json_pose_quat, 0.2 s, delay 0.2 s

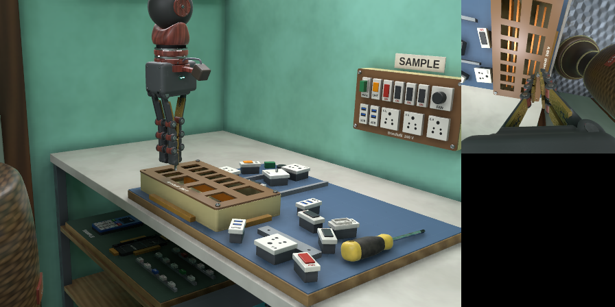R 440 186 119, 1 0 -100, -80 -60 -1, 7. Camera 304 -818 380, 24 94 -25, 97 -24 2
{"arm": {"position": [0.440, 0.186, 0.119], "rotation": [0.002, -0.894, 0.449, -0.003], "gripper": 0.007}}

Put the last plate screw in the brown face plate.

{"arm": {"position": [0.404, 0.240, 0.116], "rotation": [0.004, -1.000, 0.021, -0.002], "gripper": 0.000}}
